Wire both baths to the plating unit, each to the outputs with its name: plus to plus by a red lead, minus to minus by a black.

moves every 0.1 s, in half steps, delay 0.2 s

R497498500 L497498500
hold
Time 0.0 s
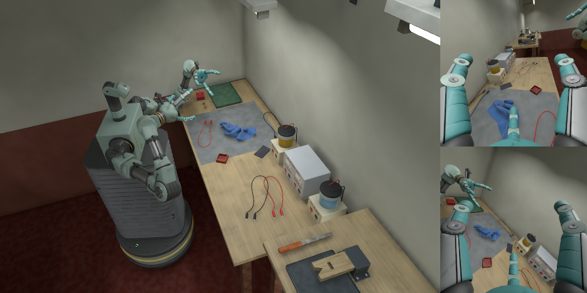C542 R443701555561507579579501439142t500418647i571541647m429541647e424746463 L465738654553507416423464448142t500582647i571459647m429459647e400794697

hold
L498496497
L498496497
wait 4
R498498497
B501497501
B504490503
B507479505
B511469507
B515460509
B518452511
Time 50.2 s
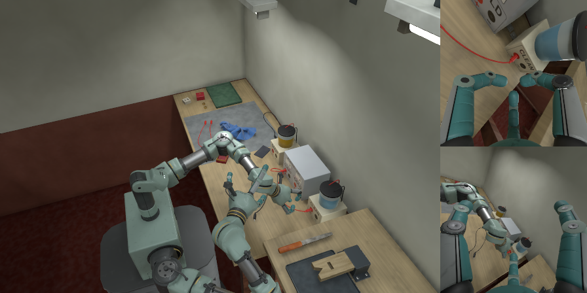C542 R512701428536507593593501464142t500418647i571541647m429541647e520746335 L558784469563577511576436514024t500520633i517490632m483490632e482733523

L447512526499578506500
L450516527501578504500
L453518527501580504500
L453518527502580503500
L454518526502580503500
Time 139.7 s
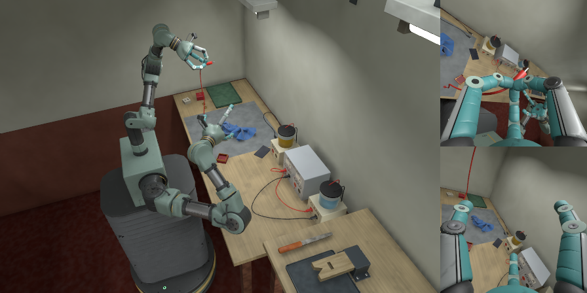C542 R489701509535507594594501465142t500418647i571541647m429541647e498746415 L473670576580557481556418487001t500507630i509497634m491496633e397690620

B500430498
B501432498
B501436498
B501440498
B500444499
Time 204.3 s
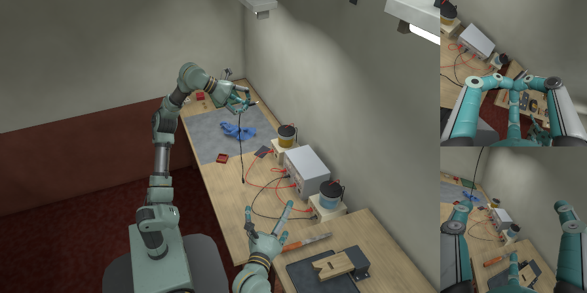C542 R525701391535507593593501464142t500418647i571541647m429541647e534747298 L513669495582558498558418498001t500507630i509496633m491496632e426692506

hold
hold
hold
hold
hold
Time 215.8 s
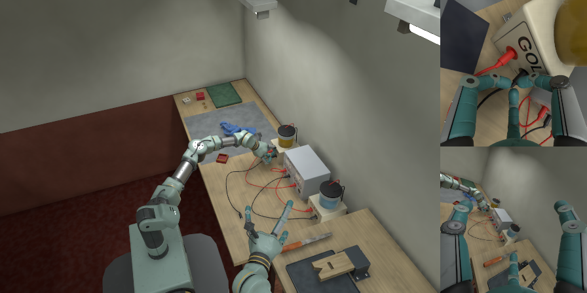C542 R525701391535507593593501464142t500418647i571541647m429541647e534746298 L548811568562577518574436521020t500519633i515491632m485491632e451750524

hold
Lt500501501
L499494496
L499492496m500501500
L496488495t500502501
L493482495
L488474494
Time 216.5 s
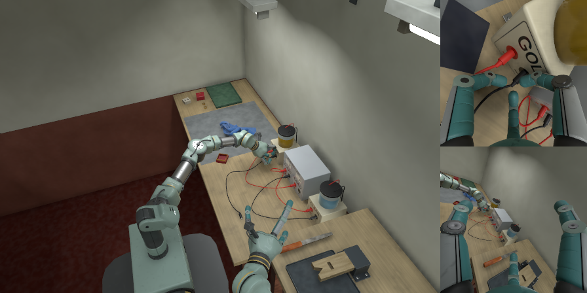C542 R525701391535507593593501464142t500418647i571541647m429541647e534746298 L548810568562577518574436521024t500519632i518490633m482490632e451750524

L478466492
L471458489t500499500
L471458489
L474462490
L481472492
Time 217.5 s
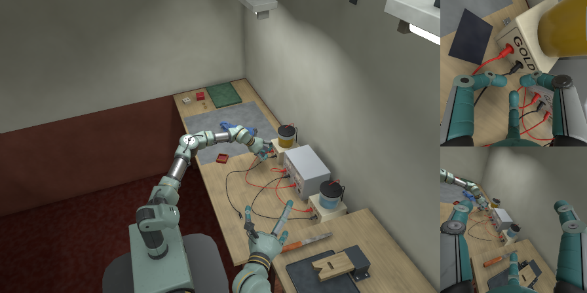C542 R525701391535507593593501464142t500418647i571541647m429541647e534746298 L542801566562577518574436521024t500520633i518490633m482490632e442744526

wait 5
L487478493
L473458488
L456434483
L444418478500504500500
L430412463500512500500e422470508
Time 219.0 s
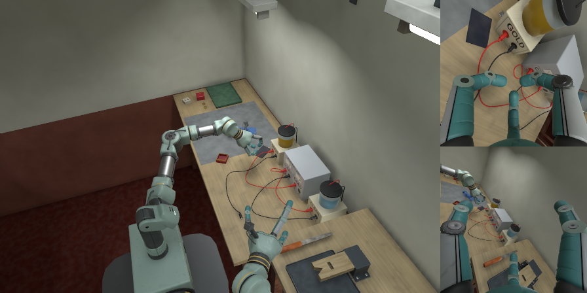C542 R525701391535507593593501464142t500418647i571541647m429541647e534747298 L524782553563578505578437505024t500520633i518489633m482490632e420739529

L451520383501580507500
L454524383501582507500
L454524383502582506500
L454524383502580506500
L454526383502580506500
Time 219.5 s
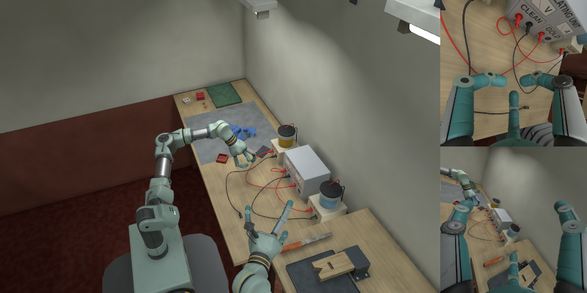C542 R525701391535507593593501464142t500418647i571541647m429541647e534747298 L514787529552581473571441461024t500520633i518489633m482490632e415743529

L454528383504580505500e523492500
L454538381504576505500e527488499
L454552383505570503500
L459562393504560502500
L463568407504548502500
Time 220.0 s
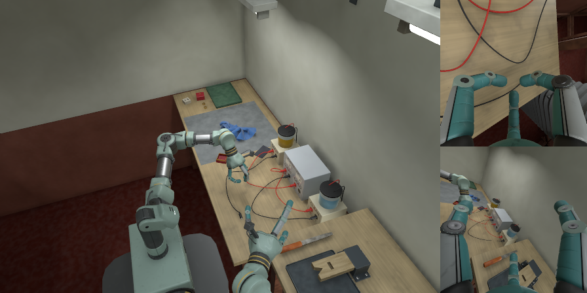C542 R525701391535507593593501464142t500418647i571541647m429541647e534747298 L505795505528584453542445428024t500520633i518489633m482490632e418742529

L468562424501536502500
L475554439501526502500
L481540454501518502500
L487528467500514500500
L492514481500508500500
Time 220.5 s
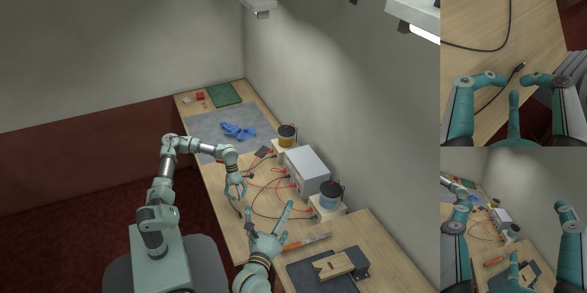C542 R525701391535507593593501464142t500418647i571541647m429541647e534747298 L499807489514585449523447418024t500520633i518489633m482490632e422744529

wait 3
L499498498
hold
hold
L500500500
hold
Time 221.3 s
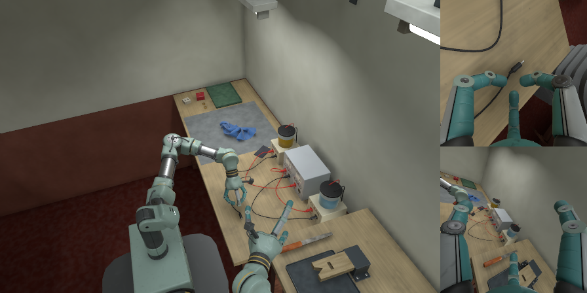C542 R525701391535507593593501464142t500418647i571541647m429541647e534747298 L498810487512585448520447418024t500520633i518489633m482490632e423744529

hold
hold
hold
L501506492
L505516483
L507526474
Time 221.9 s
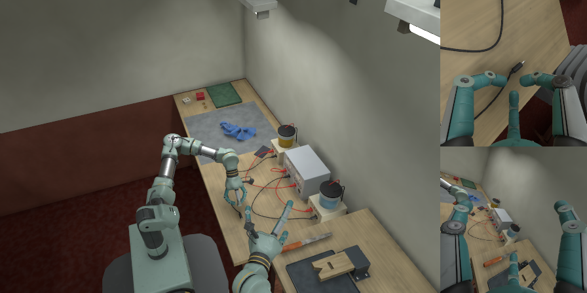C542 R525701391535507593593501464142t500418647i571541647m429541647e534747298 L498810487512585448520447418024t500520633i518489633m482490632e423744529

L509532470502498499500
L507532469
L506528472
L504524479
L502518486t500496500i497502500m504501500
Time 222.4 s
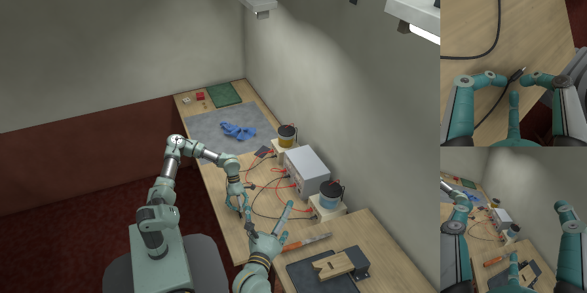C542 R525701391535507593593501464142t500418647i571541647m429541647e534747298 L500817482513585449520447417024t500520633i518489633m482490632e427745529

L499514493t500495500i496503500m504502500
L499508496t500495500i496503500m504502500
L499504498t500496500i496503500m504502500
L499502498t500496500i496502500m504502500
Lt500496500i496502500m504502500
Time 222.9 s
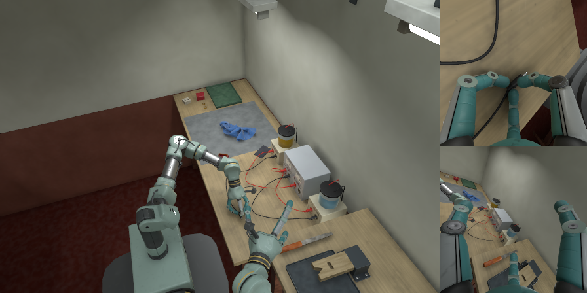C542 R525701391535507593593501464142t500418647i571541647m429541647e534747298 L500820480513585449520447417015t500515633i514492633m486492632e429746529

Lt500501500i495502500m500501500
Li495503500
Lm499500499
Lt500501500
Lt500497498i497501497m504502497
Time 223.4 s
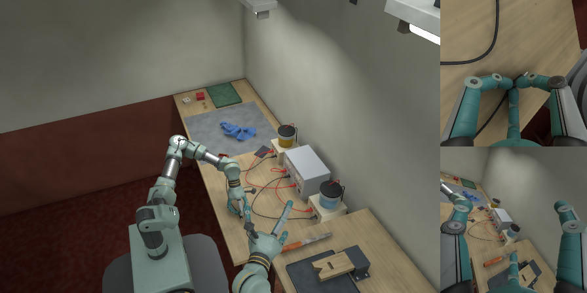C542 R525701391535507593593501464142t500418647i571541647m429541647e534747298 L500820480513585449520447417010t500514633i508495633m487493633e429747529

Lt500495498i496502496m506503497
Lt500496498
Lt500497499m506503497
Lt500498499i494503496m507503496
Lt500498499i494503495
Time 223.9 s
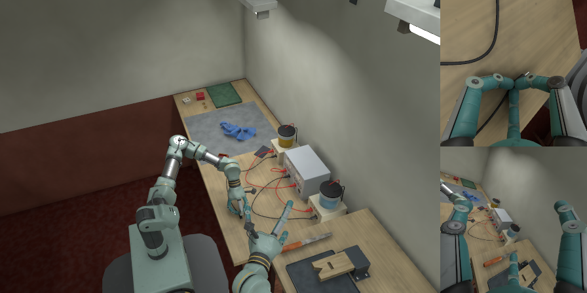C542 R525701391535507593593501464142t500418647i571541647m429541647e534747298 L500820480513585449520447417006t500511630i508496632m488494632e429747529

Lt500498500i493503495m507503495
hold
Lm508503495
Lt500498500i492502495m508503495
L499492498
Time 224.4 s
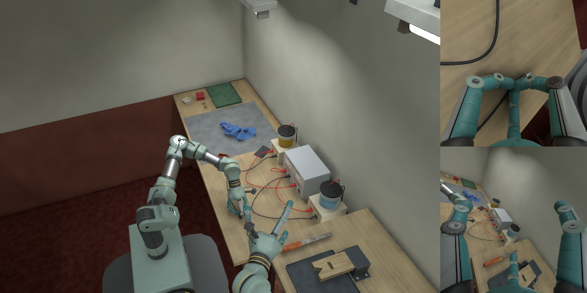C542 R525701391535507593593501464142t500418647i571541647m429541647e534747298 L500820480513585449520447417004t500509630i508498632m489495632e429747529

L499486498
L499474498
L499464498498500501500t500498499i491503495m508503495
L499448498m509503495
L500432497i491503494
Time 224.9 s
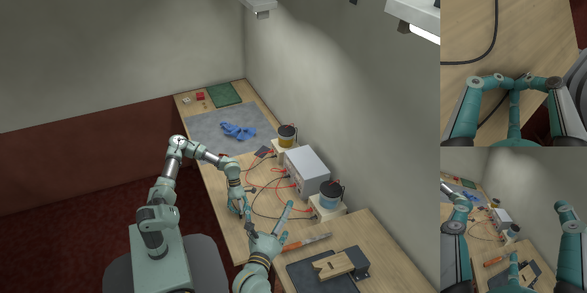C542 R525701391535507593593501464142t500418647i571541647m429541647e534747298 L500817480513585449520447418003t500508630i508497632m489496632e428746529

L510420503500488500500t500497499i491504494
L523416507499474498500i490504493m509503494
L540430512497456500500
L552454515496442498500t500496498m510504494
L560474519496432498500
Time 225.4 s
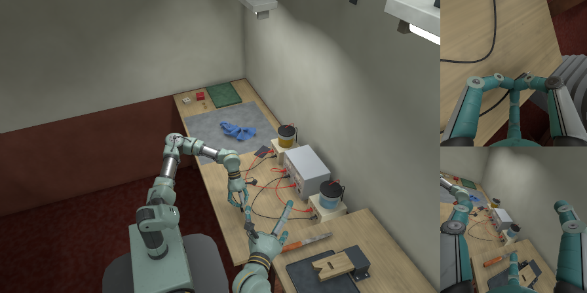C542 R525701391535507593593501464142t500418647i571541647m429541647e534747298 L504803481519584450530446421002t500508630i508497633m490496632e425742529

L564488521495426497500i489505492m510504493e504494499
L566492519496424495500m510504493e513488497
L568494518495424494500
L566494516495426494500
L566496516496426495500
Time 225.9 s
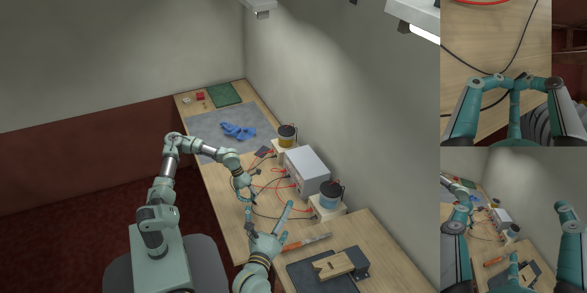C542 R525701391535507593593501464142t500418647i571541647m429541647e534747298 L518800486543583464563444447002t500508630i508497633m490496633e426741528

L566496516498424494500
L569496517498424494500
L569496517499424493500
L572496517499424493500
L579504519499426493500e597486472
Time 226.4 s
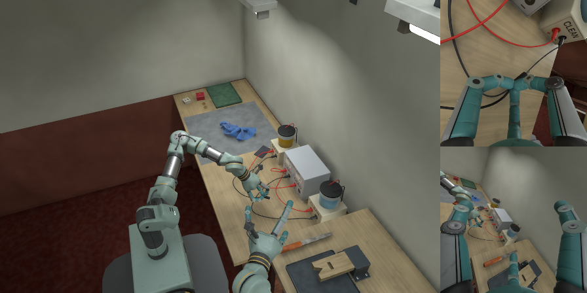C542 R525701391536507593593501464142t500418647i571541647m429541647e534747298 L533800491559580490579441486002t500508630i508497633m490496633e436738527

L589516522499428493500
L590532524501444494500
L584546523501464494500
L572548520
L559538517
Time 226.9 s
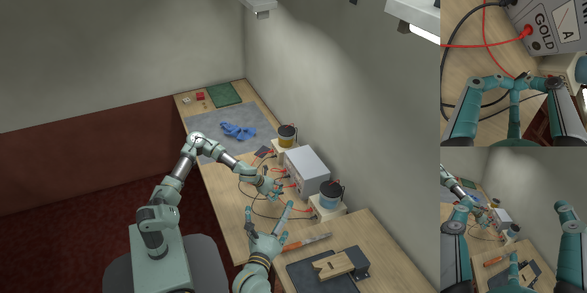C542 R526701391536507593593501464142t500418647i571541647m429541647e534746298 L550805497560578516576438520002t500508630i508497633m490497633e456738520

L547520514
L534508511500500500500
L523502507
L517498505
L510496503
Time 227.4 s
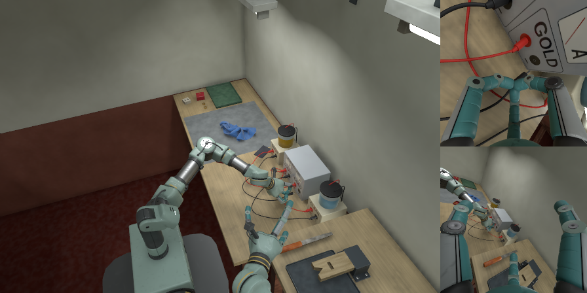C542 R525701391536507593593501464142t500418647i571541647m429541647e534746298 L560810500560578518575437522002t500508630i508497633m490497633e464742517

hold
hold
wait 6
L501500502501488502500e519496488
L505502503500480503500
L508500504500480503500
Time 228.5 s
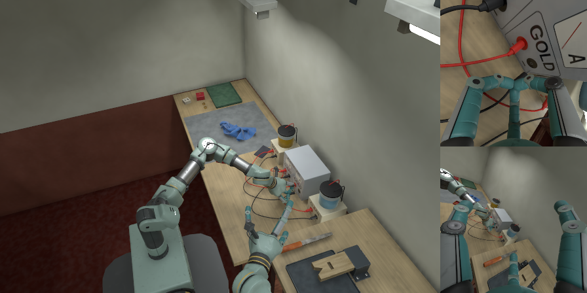C542 R525701391535507593593501464142t500418647i571541647m429541647e534746298 L562810500560578518575437523002t500508630i508497633m490497633e465742516

L509498505
L510498503
L510498503
L510498503
L510496503
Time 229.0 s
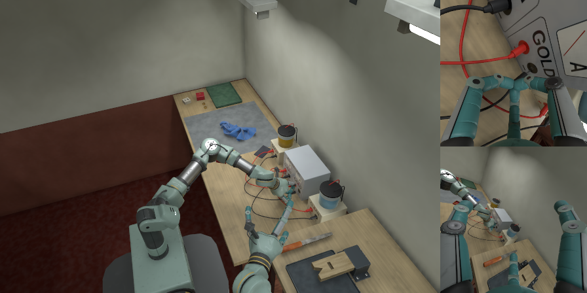C542 R526701391535507593593501464142t500418647i571541647m429541647e534746298 L564811501557579524573439530002t500508630i508497633m490497633e469742514

L510496503
L510496503
hold
hold
hold
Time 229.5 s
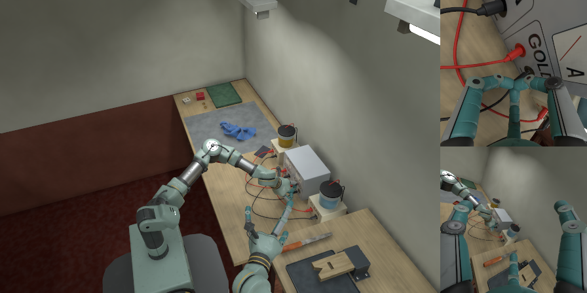C542 R525701391535507593593501464142t500418647i571541647m429541647e534746298 L566811502557579524573439530001t500508630i508497633m490496633e470742513

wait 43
Lt500496498
hold
hold
Lm510504493
hold
hold
hold
L504498502500500497500
L510498503
L514498504502500496500
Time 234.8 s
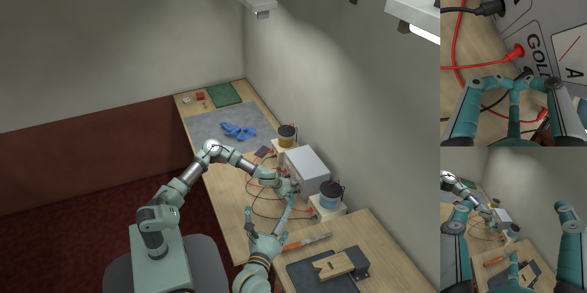C542 R525701391535507593593501464142t500418647i571541647m429541647e534746298 L566811502557579524573439530001t500507630i508496633m490496633e470742513

L517496505501500494500
L517496505501500494500
L517494505501500494500
L518496506502500496500
L518496506
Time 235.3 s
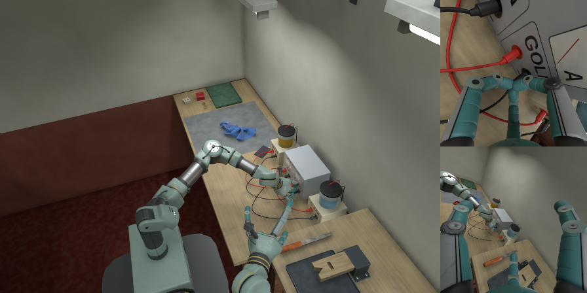C542 R525701391535507593593501464142t500418647i571541647m429541647e534747298 L568811503559577524571437530001t500506630i508495634m491494633e471743513

Li488507491
hold
hold
hold
hold
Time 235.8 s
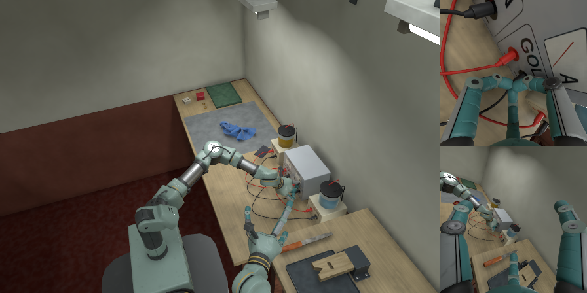C542 R525701391535507593593501464142t500418647i571541647m429541647e534747298 L569811503559577524571436530002t500505629i508495634m491493632e472744512

L501498502
L497498500
L494498499
L492496499
hold
L494496499
hold
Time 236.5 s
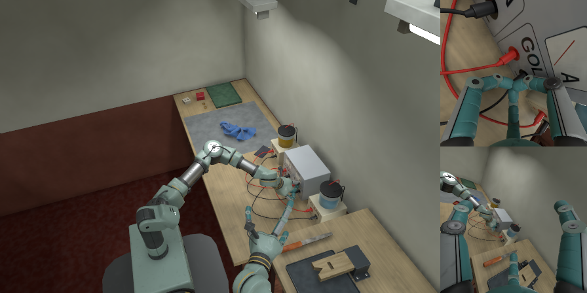C542 R526701391535507593593501464142t500418647i571541647m429541647e534747298 L569811503559577524571436529001t500506630i508496634m491495633e471744513

Li488506491
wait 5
L494496499
hold
hold
hold
Lt500496498
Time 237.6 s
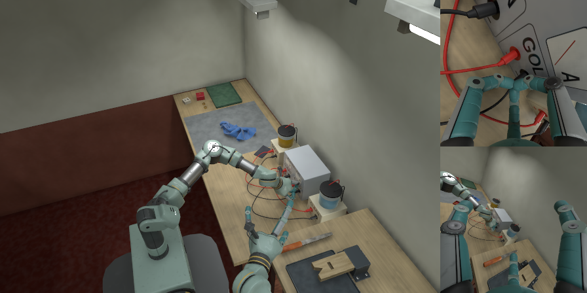C542 R526701391535507593593501464142t500418647i571541647m429541647e534746298 L568811503559577524571436529001t500507630i508497634m490496633e470743513

Lt500498498i490504492m509503493
Lt500504500i498500495m502499496
Lt500511502i506495498m495495499
Lt500512502i509493499m492493500
Li510492501m492493501
Li507496501m493494501
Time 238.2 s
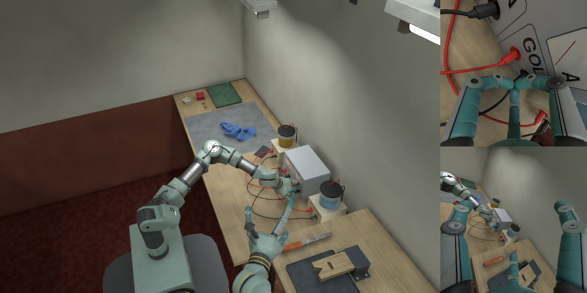C542 R525701391535507593593501464142t500418647i571541647m429541647e534746298 L568811503559577524571436529012t500516632i511494631m487494632e470743513

Li503498500m498498500
hold
L499496498m501501500
hold
L499494498t500501501i500500501
L497492500
L494486499
L490480497e499484498
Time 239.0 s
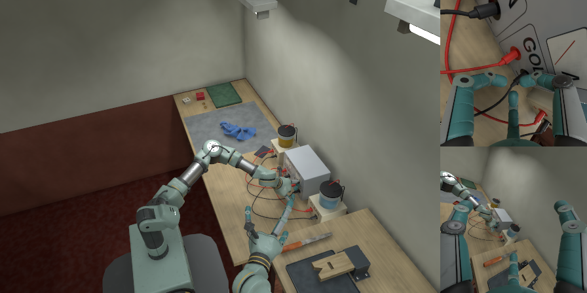C542 R525701391535507593593501464142t500418647i571541647m429541647e534746298 L568810503559577524571436529024t500519632i518490632m482490632e470743513

L483470495
L475462491
L473458491
L473462491
L478468495
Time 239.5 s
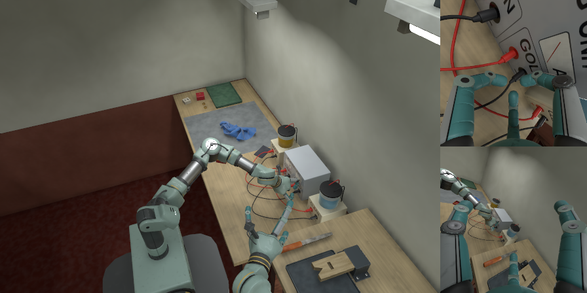C542 R525701391535507593593501464142t500418647i571541647m429541647e534746298 L565806502560576524571436529025t500520633i518490633m483490632e467739514

L483476495
L490484497
hold
hold
hold
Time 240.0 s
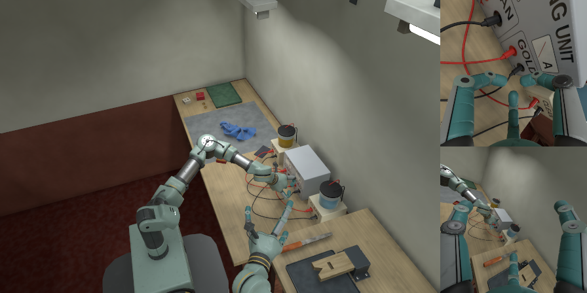C542 R525701391535507593593501464142t500418647i571541647m429541647e534746298 L562801501560577524571436529025t500520633i518490633m483490632e465736515

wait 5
L489484496
L478470492
L464450487
L453436486
L444424483
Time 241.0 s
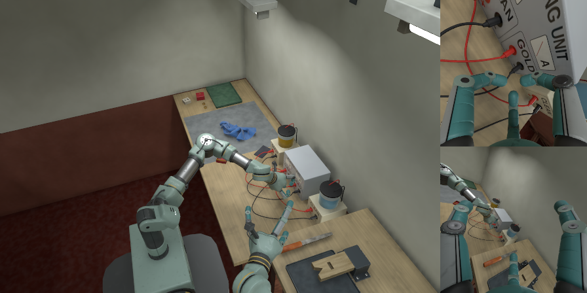C542 R526701391535507593593501464142t500418647i571541647m429541647e534746298 L559797500560577524571436529025t500520633i518490633m483490632e463734516

L437418481
L440420481e455454507
L445428482
L457444488
L467460490
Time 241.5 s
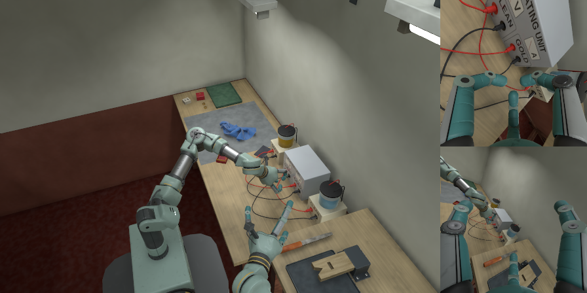C542 R525701391535507593593501464142t500418647i571541647m429541647e534746298 L548782497560576524570435529025t500520633i518490633m483490632e453726518

L481476495
hold
hold
hold
hold
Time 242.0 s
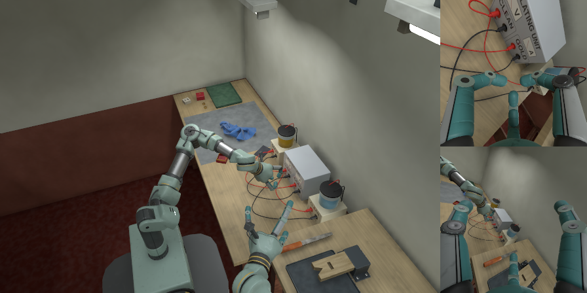C542 R525701391535507593593501464142t500418647i571541647m429541647e534747298 L544777496560577524571436529025t500520633i518490633m483490632e450723519

hold
hold
hold
hold
hold
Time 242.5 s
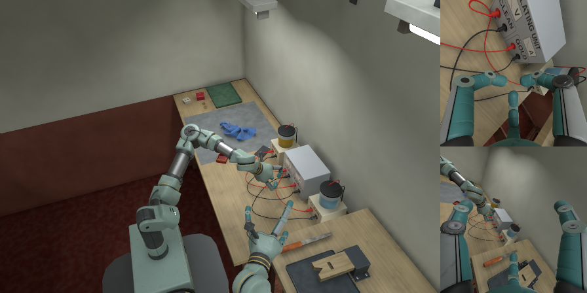C542 R525701391535507593593501464142t500418647i571541647m429541647e534747298 L544777496560577524571436529025t500520633i518490633m483490632e450723519

hold
hold
hold
hold
hold
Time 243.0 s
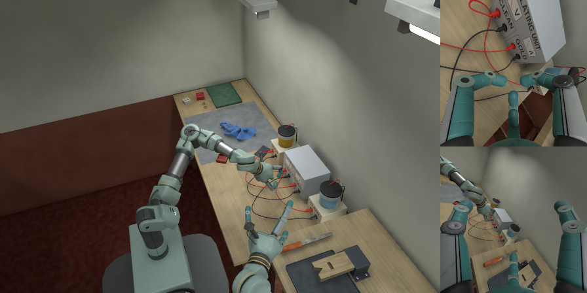C542 R525701391535507593593501464142t500418647i571541647m429541647e534746298 L544777496560577524571436529025t500520633i518490633m483490632e450723519

done
